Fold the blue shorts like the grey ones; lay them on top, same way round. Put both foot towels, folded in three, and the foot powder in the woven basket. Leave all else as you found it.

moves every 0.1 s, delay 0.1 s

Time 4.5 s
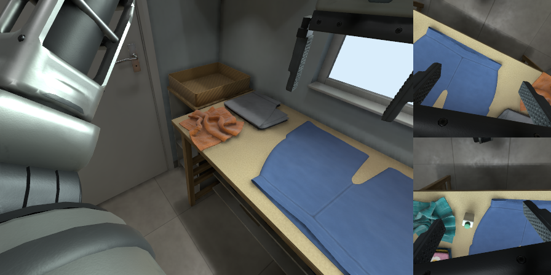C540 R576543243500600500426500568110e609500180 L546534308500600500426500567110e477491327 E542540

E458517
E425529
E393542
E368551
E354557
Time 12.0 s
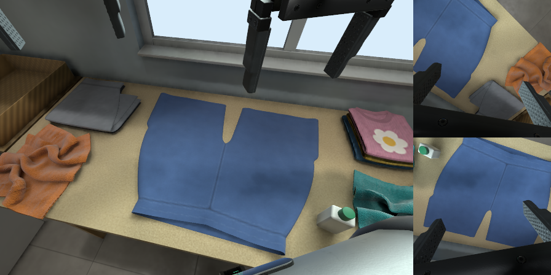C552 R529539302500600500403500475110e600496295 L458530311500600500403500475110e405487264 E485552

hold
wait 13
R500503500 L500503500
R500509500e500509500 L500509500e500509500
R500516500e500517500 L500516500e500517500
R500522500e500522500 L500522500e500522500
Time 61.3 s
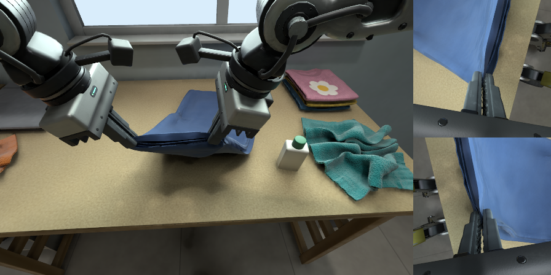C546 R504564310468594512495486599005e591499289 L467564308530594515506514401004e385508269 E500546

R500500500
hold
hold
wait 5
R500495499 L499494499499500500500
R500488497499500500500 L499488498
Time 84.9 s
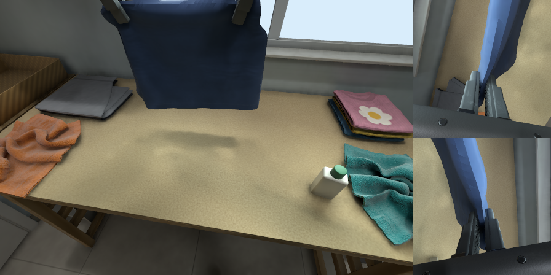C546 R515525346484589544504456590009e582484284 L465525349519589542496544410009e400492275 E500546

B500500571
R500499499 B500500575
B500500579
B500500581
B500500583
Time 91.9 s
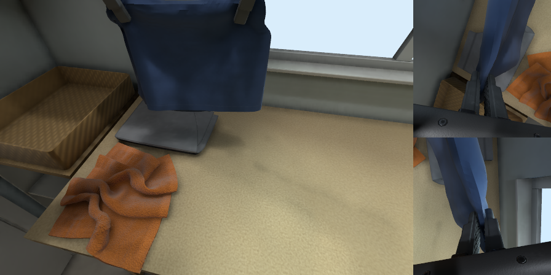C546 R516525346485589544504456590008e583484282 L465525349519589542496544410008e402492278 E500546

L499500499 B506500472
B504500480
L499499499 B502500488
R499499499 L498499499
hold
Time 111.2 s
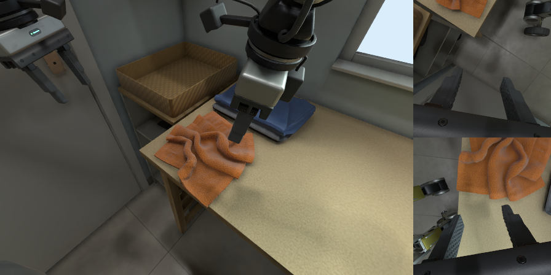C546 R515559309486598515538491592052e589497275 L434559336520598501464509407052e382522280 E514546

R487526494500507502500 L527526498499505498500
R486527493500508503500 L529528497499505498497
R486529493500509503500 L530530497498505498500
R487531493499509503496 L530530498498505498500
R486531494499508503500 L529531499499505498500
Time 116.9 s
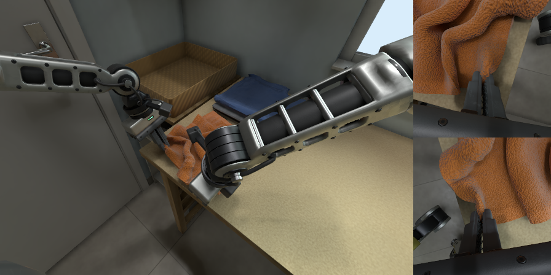C546 R505602308490596527568486572004e571513288 L471602341528596493435514426004e402527304 E514546

R507472505e510479491 L502473504500505500500
R509470506 L503470504
R511468506501499500500 L505468504
R514465507501497499500 L507465504501498499500e502485499
R516462507501496499500 L508462504501496499500
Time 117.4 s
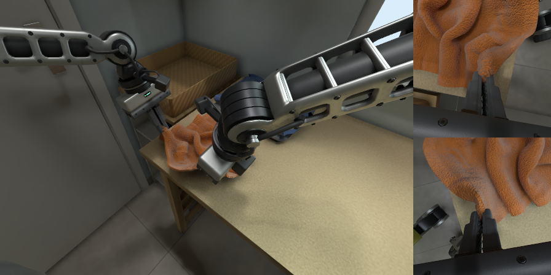C546 R510587311490595528567485573004e579502282 L473587343528596493433515427004e402521303 E514546

R518459508501496499500 L509459503501495499500
R520458508501495499500 L510458503501495499500
R521457508501494498500 L510457504501495499500
R521456508502493498500 L511456504501494499500
R521456508502493499500e519488479 L511455503502493499500e507480498
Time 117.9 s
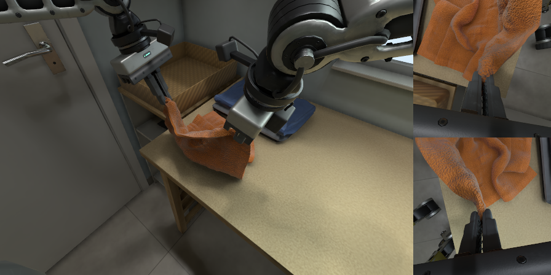C546 R521562315489595530557482580004e591495272 L479562345531595498442517420004e404513303 E514546

R521457507501493499500 L511456502502493499500e507479497
R520458507501494499500 L511458501502494498500
R519460507502494498500 L510460501502494498500
R518460506502494498500 L509461499502494499500
R518460505502494499500 L510460498502494499500
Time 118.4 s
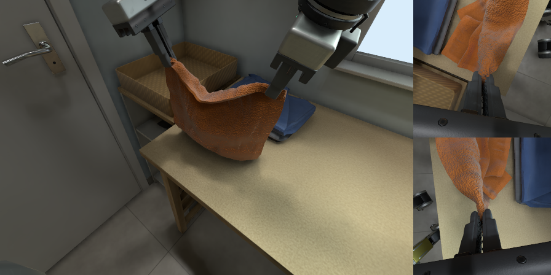C546 R531541318488594531549479585004e599491263 L484541345533594505451521415004e408503302 E514546

R518460506502494499500 L511459497502494499500
R519459506503493499500 L512459496503493499500e511479495
R519458506503493498500 L513459495503493498500e511477493
R518458505503494498500 L513458494503493498500
R518460505503494499500 L513459495503494499500
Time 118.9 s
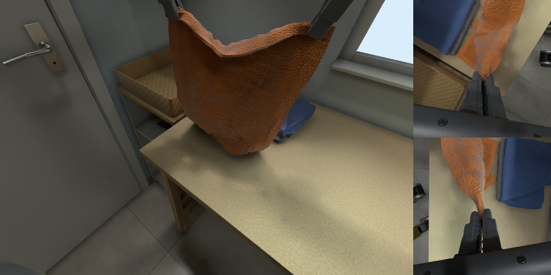C546 R542517321486593534537473589004e601488257 L491517342534593514463527411004e414492299 E514546

R517461505503494499500e499492492 L513461494503494499500
R517463505504494499500e497491493 L513463494504494499500
R515464504504494498500 L512464494504494498500
R514468504503495498500 L511468495503494498500
R512472504502495499500 L510472496502495499500
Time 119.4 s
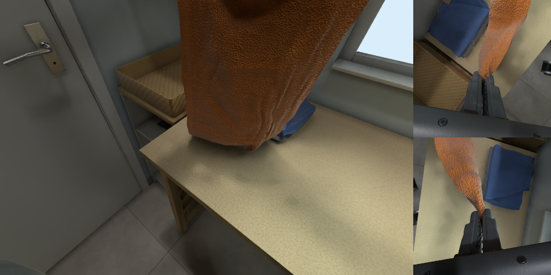C546 R550500323484591537528468590004e599484255 L497500340534591522472532409004e423483296 E514546

R510477503502496499500 L508477496502496500500
R508482502502497499500 L506481497502497499500
R504490501 L503490498
R501497501 L501497500
L500500501
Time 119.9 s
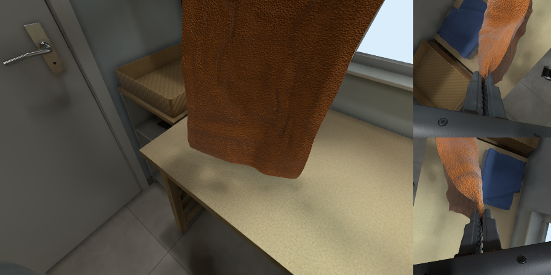C546 R553492324483591538524466591004e597482255 L500492338534591525476534409004e427479294 E514546

hold
hold
E498495
E487476
E470447
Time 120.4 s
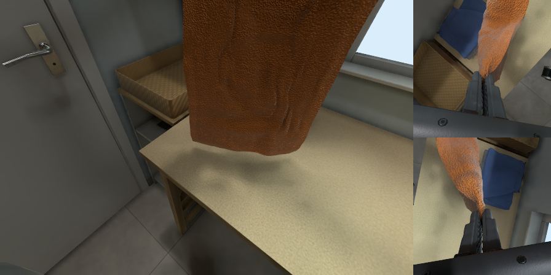C545 R552492325483591538523466591004e597483256 L498492338533591526477534409004e426480293 E513545

E454422
E450414
E458429
hold
hold
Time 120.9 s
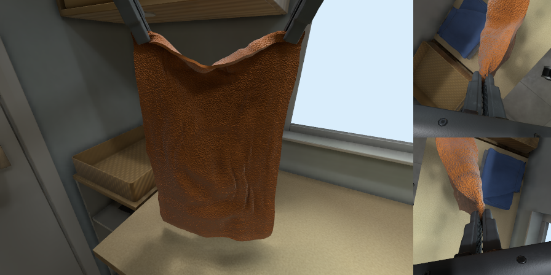C523 R529501332475591533502466594004e589492274 L474501333527591533498534406004e414488273 E500523

hold
hold
hold
hold
hold
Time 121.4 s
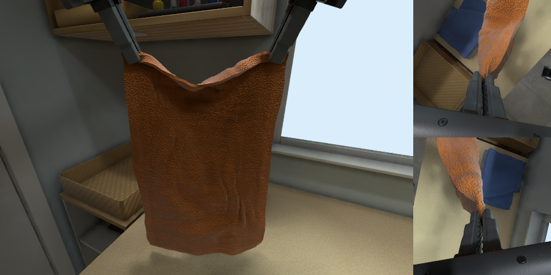C522 R528501332474591533501466594004e588492275 L473501332527591533499534406004e413489272 E500522

hold
hold
hold
hold
hold
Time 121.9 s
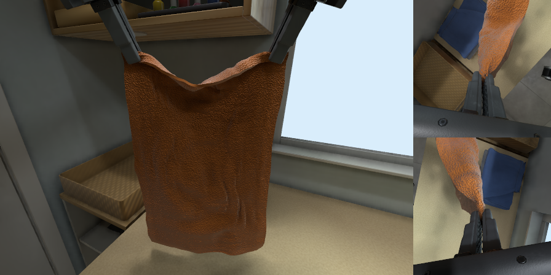C522 R528501332474591533501466594004e588492275 L473501332527591533499534406004e413489272 E500522

hold
hold
hold
hold
hold
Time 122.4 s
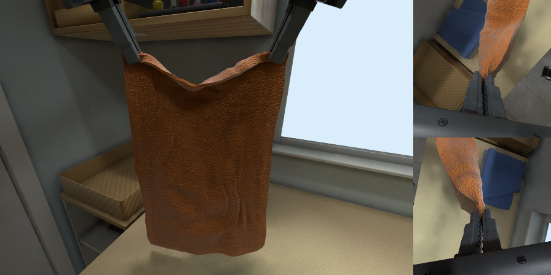C522 R528501332474591533501466594004e588492275 L473501332527591533499534406004e413489272 E500522

hold
hold
hold
hold
hold
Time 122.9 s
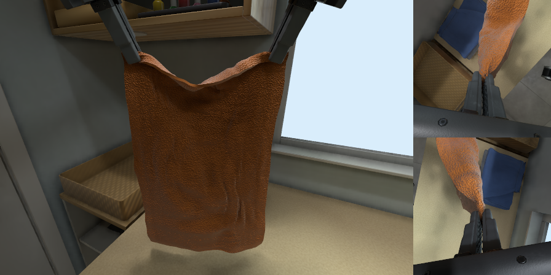C522 R528501332474591533501466594004e588492275 L473501332527591533499534406004e413489272 E500522

hold
hold
hold
hold
hold
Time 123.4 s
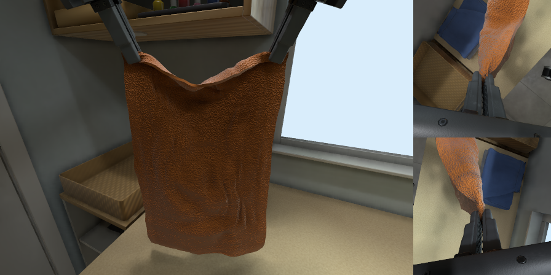C522 R528501332474591533501466594004e588492275 L473501332527591533499534406004e413489272 E500522

hold
hold
hold
hold
hold
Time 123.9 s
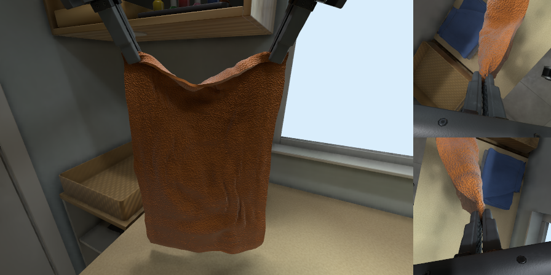C522 R528501332474591533501466594004e588492275 L473501332527591533499534406004e413489272 E500522

hold
hold
hold
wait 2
B500500498
B501500491
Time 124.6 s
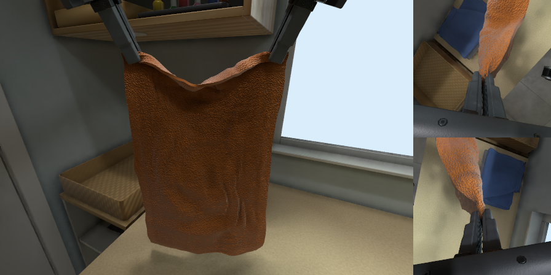C522 R528501332474591533501466594004e588492275 L473501332527591533499534406004e413489272 E500522

B502500478
R501500500 L501500500 B502500464
R502500500 L502500500 B503500452
B503500442
B504500433
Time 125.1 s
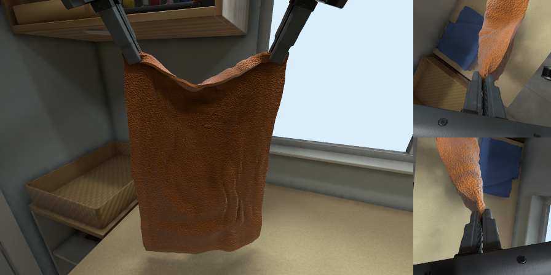C522 R529501332474591533501466594004e587492277 L473501332527591533499534406004e412489270 E500522

R501500500 L501500500 B504500428
B505499425
B504499424
L500500500500501501500 B504500426
B504500432
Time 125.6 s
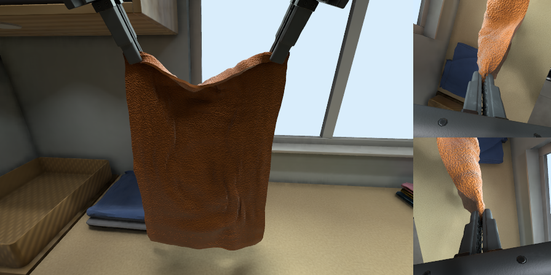C522 R529501332474591533501466594004e587492277 L474501332526591533499534406004e412489270 E500522

R499499500500501500500 B504500440
B503500450
B502500461
R499500499 B501500474
L499499500 B501500488
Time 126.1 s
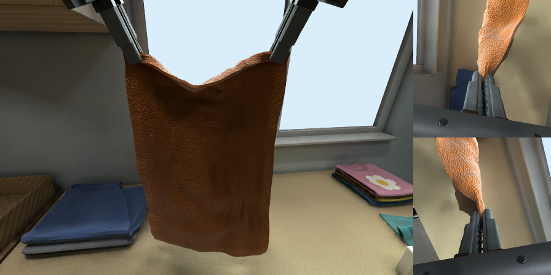C522 R529501332474591533501466594004e588492275 L474501332526591533499534406004e414488272 E500522

R498500500500500500500 L498499500
L498500500
hold
L501500499500500500500
hold
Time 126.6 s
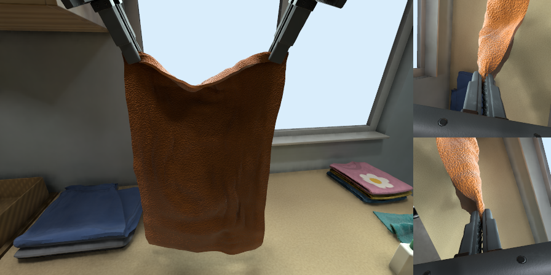C522 R528501332474591533501466594004e588492275 L473501332526591533499534406004e414489272 E500522

L500500500
hold
hold
hold
E499505
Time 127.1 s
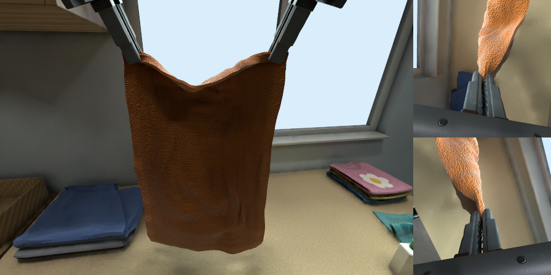C522 R528501332474591533501466594004e588492275 L473501332526591533499534406004e414489272 E500522

E496524
E491548
E489563
E490557
hold
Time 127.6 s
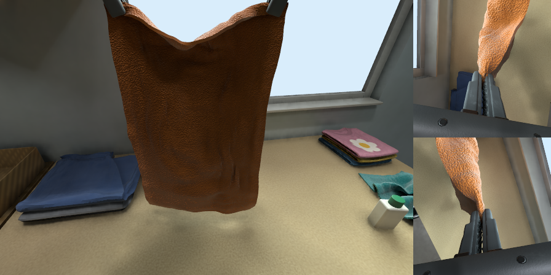C536 R524496334473591532497466594004e586486280 L469496332525591534503534406004e412483269 E497536

hold
hold
hold
hold
hold
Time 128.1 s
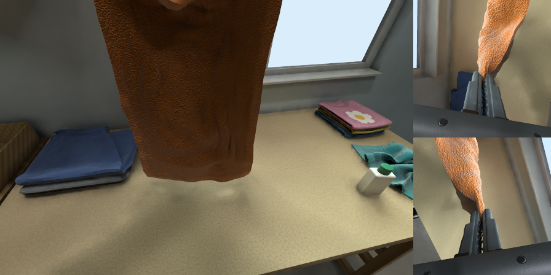C538 R523495334473591532496466594004e586486280 L468495332524591534504534406004e412482269 E497538

hold
hold
hold
hold
hold
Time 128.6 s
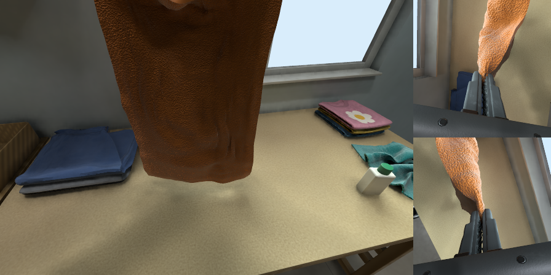C538 R523495334473591532496466594004e586486280 L468495332524591534504534406004e412482269 E497538

hold
hold
hold
hold
hold
hold
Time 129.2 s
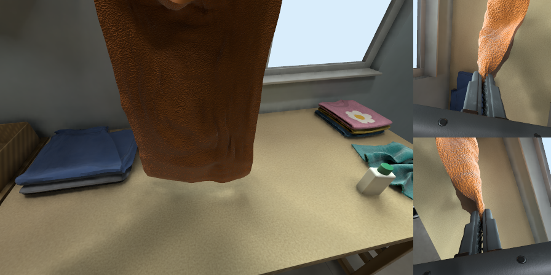C538 R523495334473591532496466594004e586486280 L468495332524591534504534406004e412482269 E497538

hold
R505500507502500500500 L503500506502500500500
R510500514504500500500 L506500513504500500500
R515500520506500501500 L508500519506500501500
R518500523507500501500 L509500522508500501500
R520500525508501501500 L510500524508500500500
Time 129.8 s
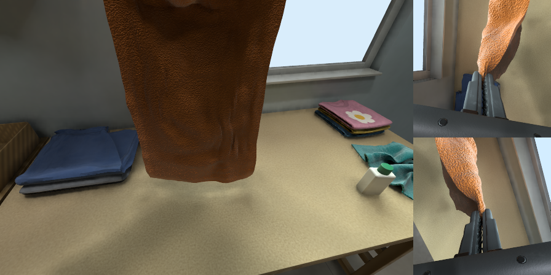C538 R528495340472588538496460592004e588488281 L471495338524589540504540409004e415482271 E497538

R520500527509501500500 L510500527509500500500
R519500529510500500500 L510500528509500500500
R517499528510500500500 L509500527509500500500
R513500527509500500500 L506499526509500500500
R508501526508500500500 L504500526509500501500
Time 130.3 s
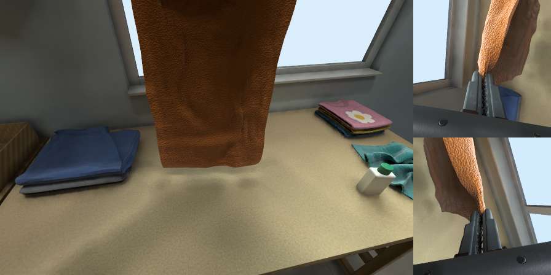C538 R538495355472581551496446584004e592492282 L476495352524581553504554416004e420484276 E497538

R503504527508500501500 L501504527509500501500
R501507528508500501500 L500508528508500500500
R499512528508500500500 L499512528508500500500
R498516527508500500500 L498516527508500500500e499507506
R498519521507500501500e504509505 L498519522506500500500
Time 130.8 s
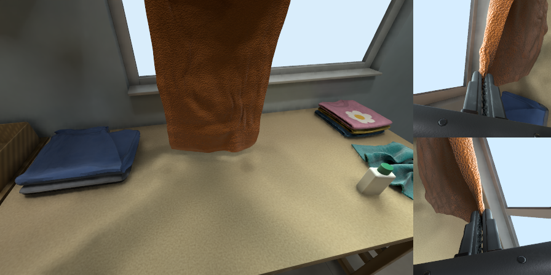C538 R539499370472573562497435576004e592497286 L477499367523573564503565424004e421487280 E497538

R499519514505500501500 L499519514504500500500
R500518505502500500500 L499518504
R500518497 L499518496
R500518489498500500500 L500518490498500500500
R501519485496500500500 L501519485497500500500
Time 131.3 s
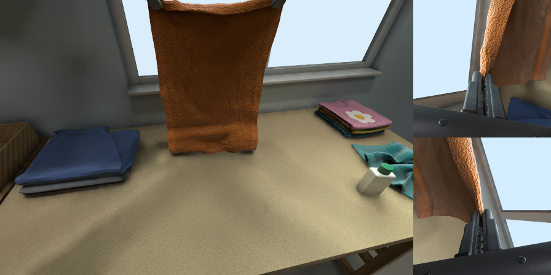C538 R539509373471570565497431572004e596501286 L476509370523570567503569427004e417490281 E497538

R502520483496500500500 L502520483496500500500
R501521482496500500500 L501520482496500500500
R501522481495500500500 L501522481495500500500
R501524480495500499500 L500524480495500500500
R501526478494500499500 L501526478494500500500
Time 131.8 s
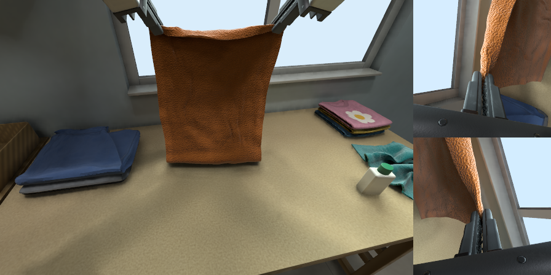C538 R539521364471575560497437578004e603505282 L477521361523575562503563422004e411492278 E497538

R502528475493500500500 L501527475494500500500
R502529473493500500500e513506490 L501529473493500500500
R501530472493500500500 L502530472492500499500
R501529472492500499500 L501530472492500499500e492503496
R502531472491500499500 L501530471492500500500
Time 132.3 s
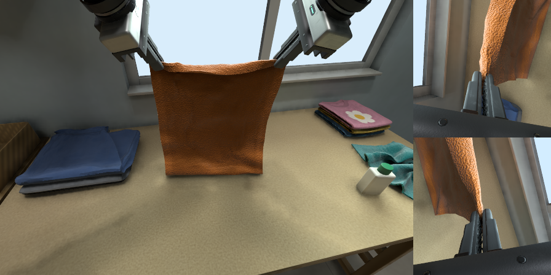C538 R540537349472582549497448585004e610509277 L477537346524582552504552415004e405494276 E497538

R502530471491500500500 L501530471491500500500
R502529471491500500500 L502529471491500500500
R501527473492500499500 L502527473492500500500
R501526474492500499500 L501526474492500500500
R502524475492500500500 L501525475491500499500
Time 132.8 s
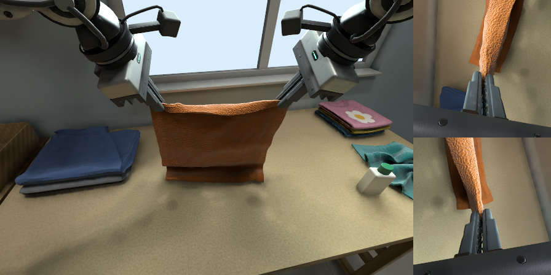C538 R540551335473588538496459591004e615514274 L478551332524588541504541409004e402497275 E497538

R502523475492500500500 L501524475491500499500e497504500
R501523475491500499500 L502523475491500500500
R501524474491500499500e504504496 L502523474491500500500
R502524474491500500500e505505494 L501524474491500500500
R501522474491500500500 L501523474491500499500
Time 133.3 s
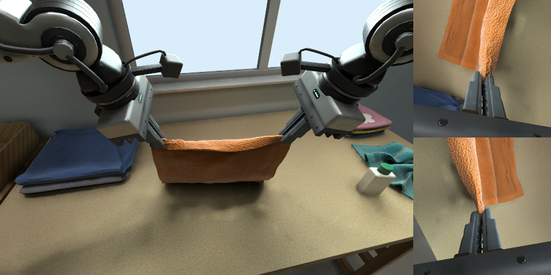C538 R541564321473593524496474596004e618518271 L479564319524593526505526403004e400499276 E497538

R501522475490499499500 L501521475491500499500
R502521476491499499500 L501521476491500499500
R502520477491500500500 L501520477491500500500
R501518478492500500500 L501518478492501500500
R501516481493500500500 L501517480493501500500
